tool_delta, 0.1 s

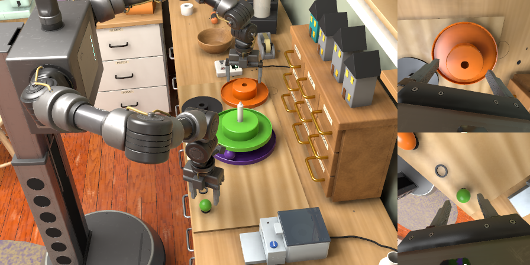R -40 1093 991, 0 100 0, 91 0 -41, 62. L 118 1075 1584, 0 100 0, 99 0 -17, 110. Base. Camera 2020, -3 65 76, 100 5 0

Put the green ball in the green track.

R501500525500500500500 L500500500 B500500500
